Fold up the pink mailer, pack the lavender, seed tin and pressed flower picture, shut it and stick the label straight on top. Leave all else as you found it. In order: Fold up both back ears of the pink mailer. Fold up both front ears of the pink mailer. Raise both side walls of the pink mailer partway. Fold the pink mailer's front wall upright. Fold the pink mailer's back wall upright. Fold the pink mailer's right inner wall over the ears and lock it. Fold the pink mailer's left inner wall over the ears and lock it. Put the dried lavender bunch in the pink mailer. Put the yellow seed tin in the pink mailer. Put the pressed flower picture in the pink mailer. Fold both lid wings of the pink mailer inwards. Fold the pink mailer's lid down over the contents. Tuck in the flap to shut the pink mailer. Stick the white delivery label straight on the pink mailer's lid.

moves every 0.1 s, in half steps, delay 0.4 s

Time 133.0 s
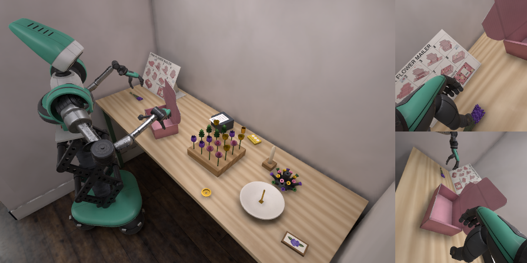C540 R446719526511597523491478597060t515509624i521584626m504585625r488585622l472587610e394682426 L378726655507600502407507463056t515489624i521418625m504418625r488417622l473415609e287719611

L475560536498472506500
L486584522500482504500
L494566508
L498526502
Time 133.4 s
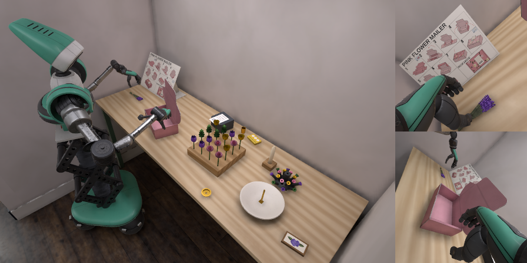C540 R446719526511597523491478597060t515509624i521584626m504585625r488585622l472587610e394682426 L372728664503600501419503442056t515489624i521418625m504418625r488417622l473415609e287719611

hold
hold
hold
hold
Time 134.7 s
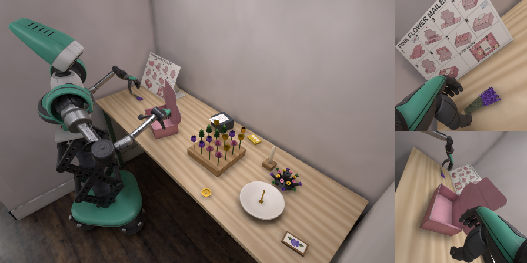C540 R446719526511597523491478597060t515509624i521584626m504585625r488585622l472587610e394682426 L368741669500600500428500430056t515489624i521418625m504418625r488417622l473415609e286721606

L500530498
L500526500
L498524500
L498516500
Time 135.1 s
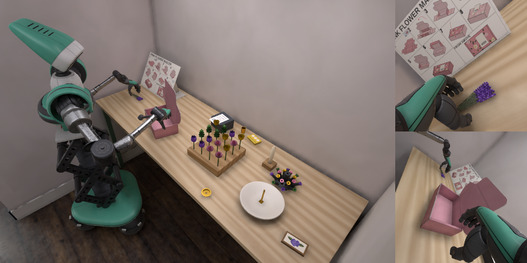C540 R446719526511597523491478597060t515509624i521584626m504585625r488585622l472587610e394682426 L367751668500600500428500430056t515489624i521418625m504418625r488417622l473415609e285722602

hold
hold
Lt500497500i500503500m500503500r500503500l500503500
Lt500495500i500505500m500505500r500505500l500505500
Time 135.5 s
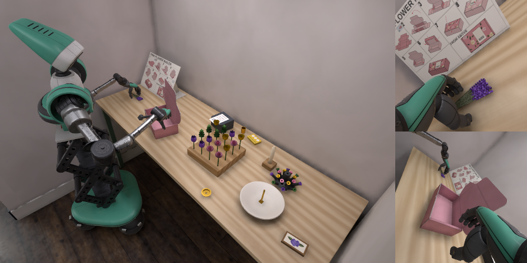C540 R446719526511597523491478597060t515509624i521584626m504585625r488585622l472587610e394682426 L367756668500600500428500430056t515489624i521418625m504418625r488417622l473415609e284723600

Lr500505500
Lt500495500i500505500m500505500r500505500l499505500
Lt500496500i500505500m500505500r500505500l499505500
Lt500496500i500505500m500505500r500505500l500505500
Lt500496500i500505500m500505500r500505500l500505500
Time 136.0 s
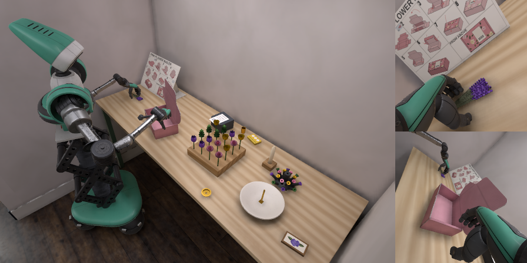C540 R446719526511597523491478597060t515509624i521584626m504585625r488585622l472587610e394682426 L367756668500600500428500430050t515486624i521421625m504421625r488420622l473419609e284723600

Lt500496500i500505500m500505500r500505500l500505500
Lt500496500i500505500m500505500r500505500l500505500
Lt500496500i500505500m500505500r500505500l500505500
Lt499500500i500505500m500505500r500505500l500505500
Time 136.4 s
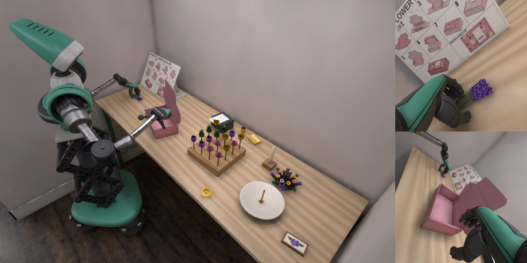C540 R446719526511597523491478597060t515509624i521584626m504585625r488585622l472587610e394682426 L367756668500600500428500430041t515482624i521426625m504427625r488426622l472425609e284723600

Lt500498500i500501500m499500500r500505500l500505500
Lt500493499i500502499m500500499l500503500
Lt501488498i500503499m500500499
L500500500t501489498m500502499
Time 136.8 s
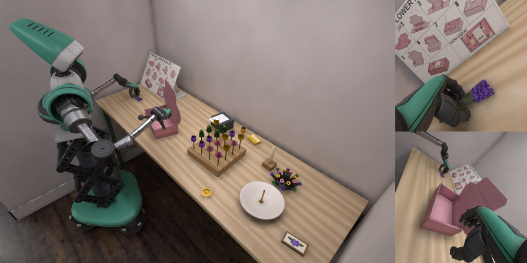C540 R446719526511597523491478597060t515509624i521584626m504585625r488585622l472587610e394682426 L367756668500600500428500430034t515480625i521431626m504432626r488432622l472431609e284723600

Li500505499m500503499r500502499l500501500
hold
Lt500492499
hold
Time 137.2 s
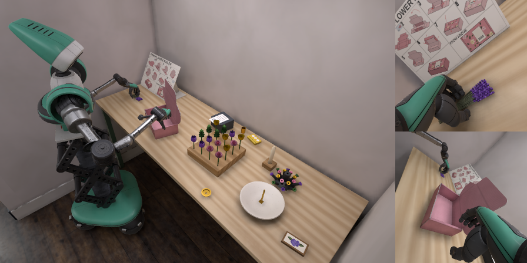C540 R446719526511597523491478597060t515509624i521584626m504585625r488585622l472587610e394682426 L367756668500600500428500430032t515479624i521431625m504432625r488435622l473435609e284723600

hold
hold
hold
hold
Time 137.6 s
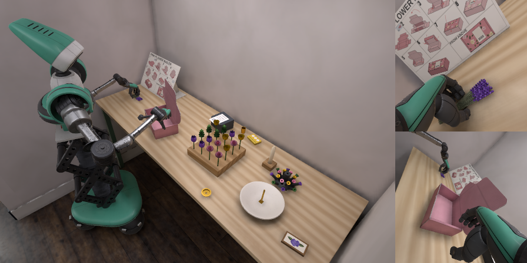C540 R446719526511597523491478597060t515509624i521584626m504585625r488585622l472587610e394682426 L367756668500600500428500430031t516478624i521431625m504433625r487436621l473436609e284723600

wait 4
Lt499491498m500502500
hold
hold
L500454500
L502410498
L506384494500502498500
L512392482500502498500
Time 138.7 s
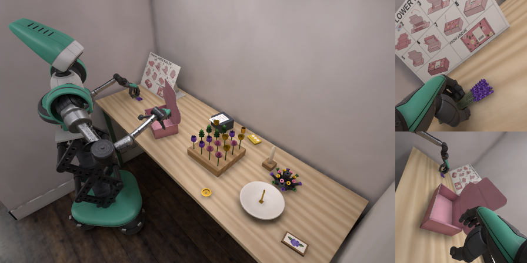C540 R446719526511597523491478597060t515509624i521584626m504585625r488585622l472587610e394682426 L367756668500600500428500430031t516478624i521431625m504433625r487436621l473436609e284723600

L531416458502506496500
L549446431504510494500
L561470415506512492500
L567484409506514490500
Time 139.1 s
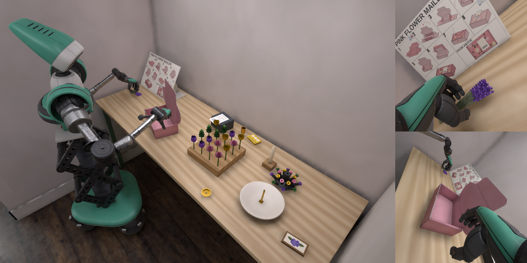C540 R446719526511597523491478597060t515509624i521584626m504585625r488585622l472587610e394682426 L367742667500600500428500431031t515478624i521431625m504433625r487436621l473436609e285722604

L567490407506514490500
L567492407506514490500
L567492407506514490500
L567494409504512490500
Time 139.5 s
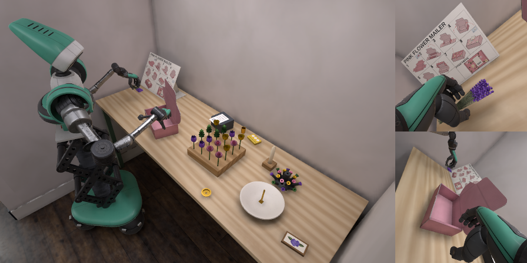C540 R446719526511597523491478597060t515509624i521584626m504585625r488585622l472587610e394682426 L376729655504600503424505435031t515478624i521431625m504433625r487436621l473436609e289722605

L567496409504510492500
L567498407504510492500
L567498407504510492500
L567500409502508494500
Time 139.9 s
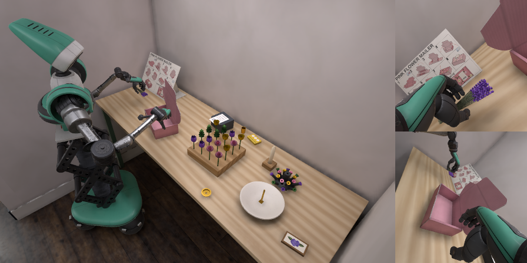C540 R446719526511597523491478597060t515509624i521584626m504585625r488585622l472587610e394682426 L390727636511599507419514443031t515478624i521431625m504433625r487436621l473436609e293724601

L567500409502508494500e546498497
L567500409504508494500e548494507
L567500409504508494500e552490517
L567500409502508494500e558488517
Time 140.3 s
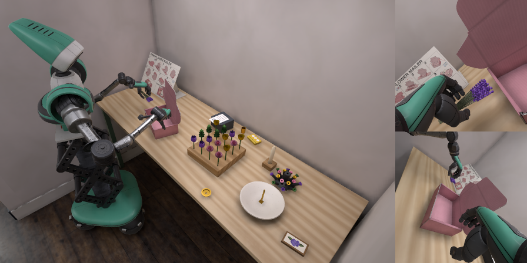C540 R446719526511597523491478597060t515509624i521584626m504585625r488585622l472587610e394682426 L404727617517598510416520450031t515478624i521431625m504433625r487436621l473436609e301727596

L567498409502508492500e562484515
L567500409502508492500e568480515
L567500409504510494500e576472519
L563500417504508494500t498492499m500503499e578466521
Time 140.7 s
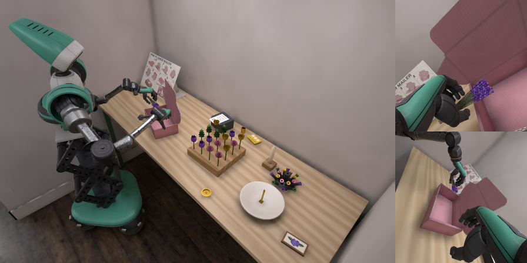C540 R446719526511597523491478597060t515509624i521584626m504585625r488585622l472587610e394682426 L418727598521597511414524455031t515478624i521431625m504433625r487436621l473436609e312726595

L541498447e552474513
hold
hold
hold
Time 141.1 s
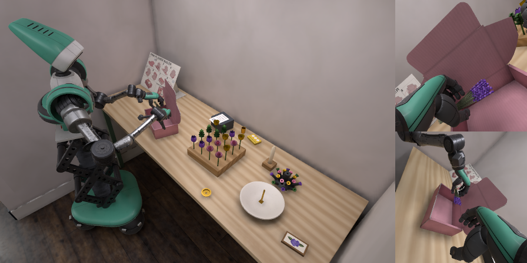C540 R446719526511597523491478597060t515509624i521584626m504585625r488585622l472587610e394682426 L430727582526596512413529459031t515478624i521431625m504433625r487436621l473436609e326722598

hold
L500500500
L504520502t500491498
L510556504
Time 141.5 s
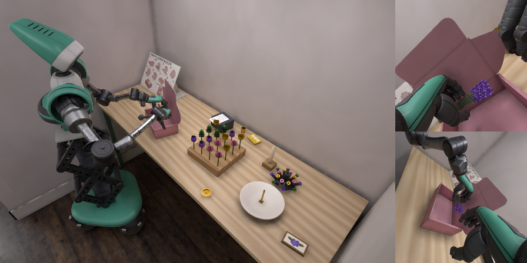C540 R446719526511597523491478597060t515509624i521584626m504585625r488585622l472587610e394682426 L437727572528595513413531462031t514479625i521432625m504433625r487436621l473436609e333718600

L514584508
L514594508
L512580506
L506556502
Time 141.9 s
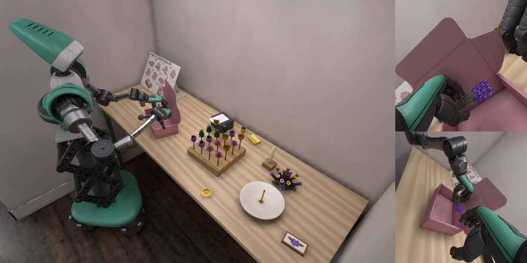C540 R446719526511597523491478597060t515509624i521584626m504585625r488585622l472587610e394682426 L437728573528595512413531462031t514479625i521432625m504433625r487436621l473436609e332718600

L502536502
L498530500e496500504
L498524500
hold
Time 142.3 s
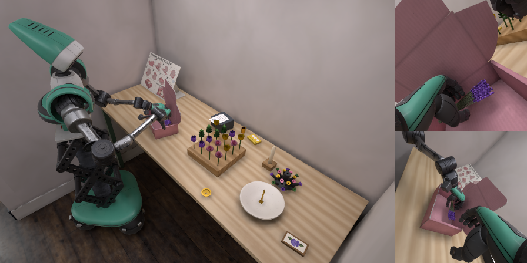C540 R446719526511597523491478597060t515509624i521584626m504585625r488585622l472587610e394682426 L440745574528595512413531462031t514479624i521432625m504433625r487436621l473436609e329720598

hold
Lt501491498
hold
Lt500495500i500502500m500501500r500501500
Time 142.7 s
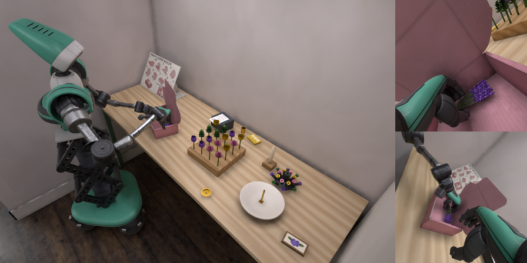C540 R446719526511597523491478597060t515509624i521584626m504585625r488585622l472587610e394682426 L440752574528595512413531462031t514479624i521432625m504433625r487436621l473436609e328721598

Lt499500500i500501500m500501500r500499500
Lt499501500i500499500m500499500l500499500
Lt499501500i500498500m500498500r500498500l500498500
Lt500502500i500497500m500497500r500497500l500497500
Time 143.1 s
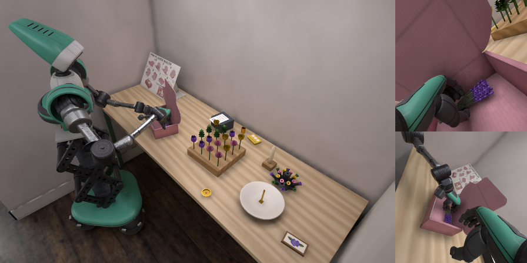C540 R446719526511597523491478597060t515509624i521584626m504585625r488585622l472587610e394682426 L440752574528595512413531462031t515478624i521432625m504433625r487436621l473436609e328721598

Lt500502500i500497500m500497500r500497500l500496500
Lt500504500i500495500m500493500r500491500l500491500
Lt500501500l500489500
Lr500493500
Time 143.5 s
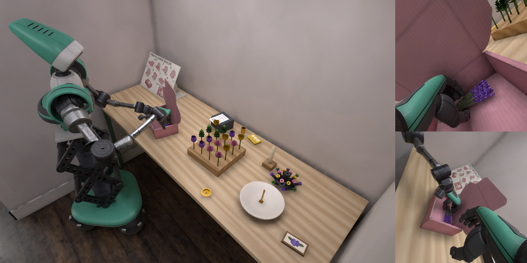C540 R446719526511597523491478597060t515509624i521584626m504585625r488585622l472587610e394682426 L440752574528595512413531462034t515481624i521431625m504433625r487435622l473435609e328721598

Lt501499500m500498500
Lr500499500
Lm500499500
hold
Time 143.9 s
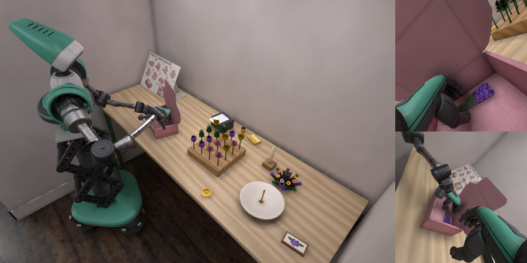C540 R446719526511597523491478597060t515509624i521584626m504585625r488585622l472587610e394682426 L440752574528595512413531462043t514484624i521425626m504426625r487426622l473426609e328721598

hold
Rt500496501i500505500m500505500r500505500l500504499 L496466498
Rt500490501i500510500m500510500r500510500l500508498 L490432496
L476416490
Rl500505498 L460424481
L450430477
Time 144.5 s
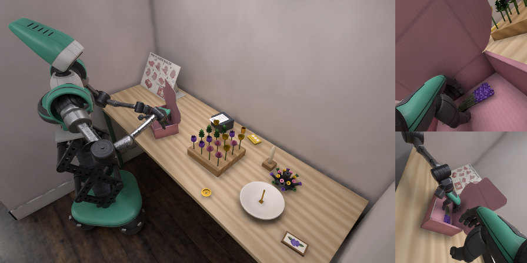C540 R446719526511597523491478597060t515509624i521584626m504585625r488585622l472587610e394682426 L440752574528595512413531462044t515483624i521424626m504424625r487424622l473422609e328721598

R498496502 L446432481500500502500e492500508
R490484516496504502500 L446434511496500510500
R480472532494508504500 L447434545492500518500
R471472548490512506500 L447438571490500524500
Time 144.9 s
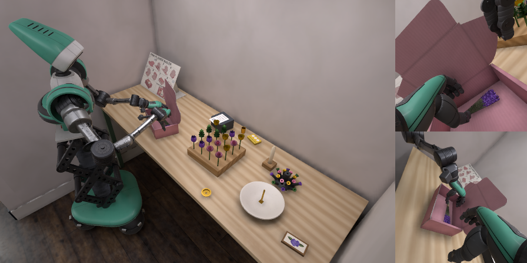C540 R446719526511597523491478597080t514499625i522593626m503594625r488595622l472595607e394682426 L434736572529595512413531462044t515483624i521424626m504424625r487424622l473422609e328721599

R465482554488514508500 L445444579490500524500
R463488557486514510500 L445454583492500520500
R463490557488514508500 L445462587494500516500
R463492559488514508500 L445470591494498514500
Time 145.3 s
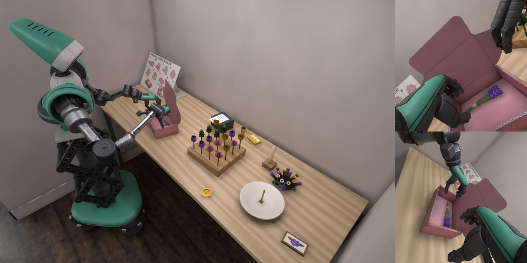C540 R443715530510598520495481598080t514499625i522594626m504594625r488595622l472595607e396682427 L423723576521597509411523461044t515483624i521424626m504424625r487424622l473422609e326720603

R461492559488514508500 L445474591494498514500e463484545
R461492559486516508500 L445476591496498512500
R465492554488514508500 L449476587496500512500
R477494536492508506500 L465486556
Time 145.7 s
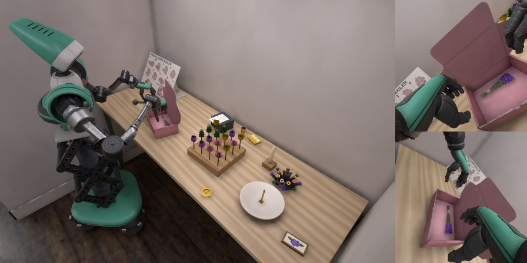C540 R436713542506599510505490599080t514499625i522594626m504594625r488595622l472596607e401684436 L411714593509600504409509461044t515483624i521424626m504424625r487424622l473422609e323718610

L488494522
R500500498500502500500
hold
hold
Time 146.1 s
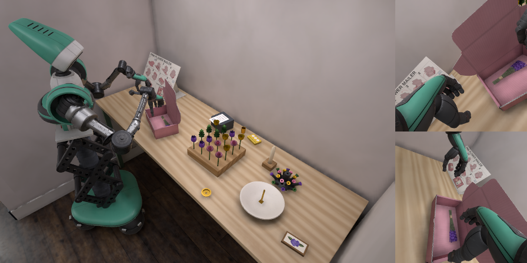C540 R428711553500600500515499599080t514499625i522594626m504594625r488595622l472596607e407687448 L401709611501600500408501460044t515483624i521424626m504424625r487424622l473422609e315714619

hold
hold
R498498500 L498500500
R496498498 L498500500
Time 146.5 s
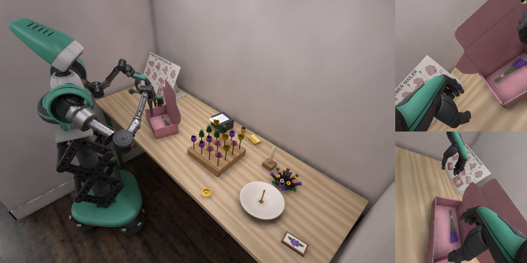C540 R428711553500600500517500599080t514499625i522594626m504594625r488595622l472596607e408687450 L400709612500600500408500460044t515483624i521424626m504424625r487424622l473422609e314714620

hold
R498500500
hold
hold
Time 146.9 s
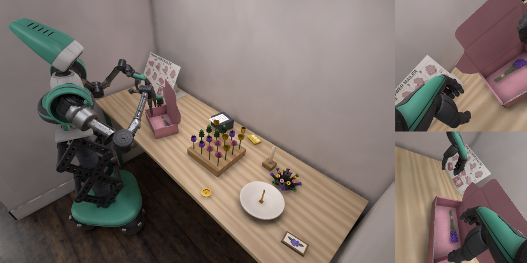C540 R428711554500600500516500599080t514499625i522594626m504594625r488595622l472596607e408687450 L400709612500600500408500460044t515483624i521424626m504424625r487424622l473422609e314714620

Le498492514
Le489474538
Le483458554
Le481448558
Le481444554
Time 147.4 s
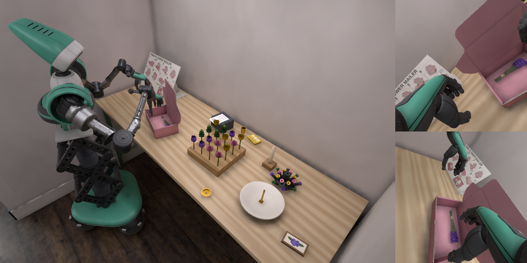C540 R427711554500600500516500599080t514499625i522594626m504594625r488595622l472596607e408687450 L400709612500600500408500460044t515483624i521424626m504424625r487424622l473422609e314714620

Le483444550
Le488458534
hold
hold
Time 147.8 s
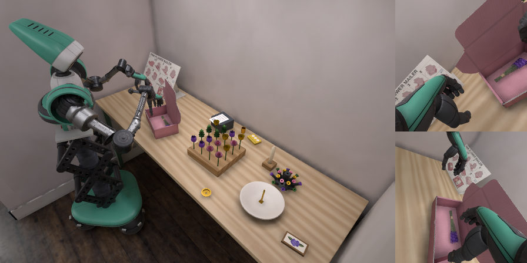C540 R427711554500600500516500599080t514499625i522594626m504594625r488595622l472596607e408688450 L400709612500600500408500460044t515483624i521424626m504424625r487424622l473422609e311707629

hold
hold
B500499500
B500494499
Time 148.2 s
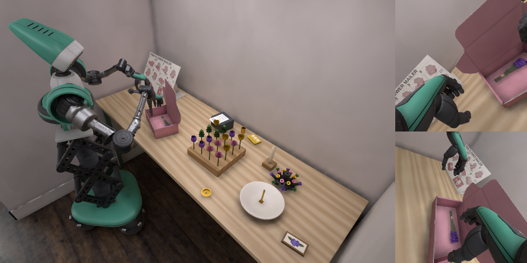C540 R427711554500600500516500599080t514499625i522594626m504594625r488595622l472596607e408688450 L400709612500600500408500460044t515483624i521424626m504424625r487424622l473422609e308699636

B501485499
B501476498
B502467497
B502459496
L502498496 B503452496
B503447496
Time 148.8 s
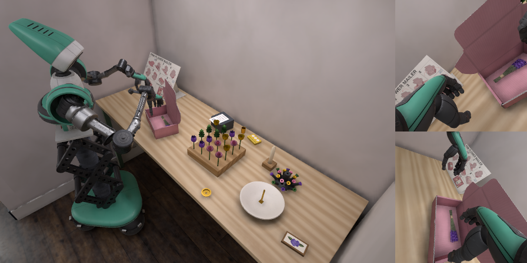C540 R428711552500600500517500599080t514499625i522594626m504594625r488595622l472596607e409688448 L401709610500600500408500460044t515483624i521424626m504424625r487424622l473422609e310699634

B504442495
B504438495
B504435495
B503434494
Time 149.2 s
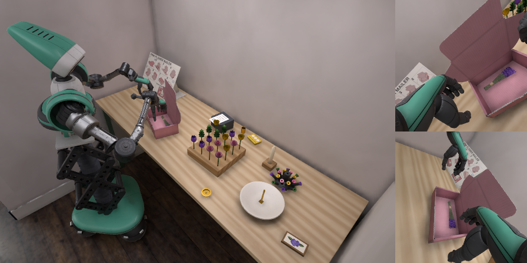C540 R436711536500600500518500598080t514499625i522594626m504594625r488595622l472596607e415688433 L409709595500600500408500461044t515483624i521424626m504424625r487424622l473422609e318699620

B503434494
B503436494
B504438495
B504442495
